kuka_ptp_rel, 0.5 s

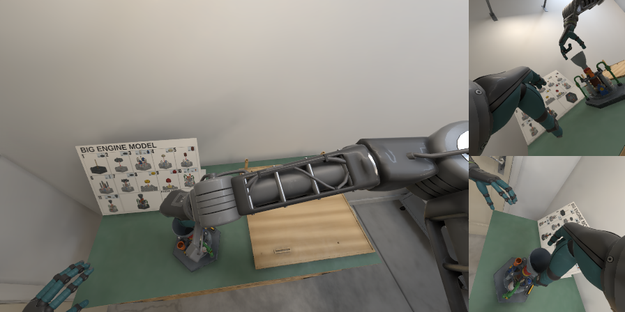R joints 106 22 -103 116 74 -46 46, 404 107 252, 0 3 -100, 51 86 3, 55, tips 15 -1 125, 15 95 125, 6 43 73, -10 40 65. L joints 93 131 -137 126 12 40 38, 299 376 149, 64 -42 -64, -55 34 -76, 96, tips 15 12 123, 21 -106 124, 4 -106 125, -13 -107 122. Torso joints 504. Base. Camera 235 -9 722, 62 -8 -78, -12 -99 0

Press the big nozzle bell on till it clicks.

R: PTP_REL {A1 0.70, A2 0.03, A3 0.45, A4 -0.07, A5 1.20, A6 -0.28, A7 -0.46}
R: GRIP(50.9)
R: SET_thumb({thumb_x 18.3, thumb_y 11.0, thumb_z 0.1})
R: SET_index({index_x 0.9, index_y 7.4, index_z -1.5})
R: SET_middle({middle_x -0.5, middle_y -0.7, middle_z 9.2})
R: SET_ring({ring_x 0.0, ring_y -0.4, ring_z 4.6})
L: PTP_REL {A1 -0.11, A2 0.04, A3 0.17, A4 0.06, A5 -0.01, A6 0.00, A7 0.09}
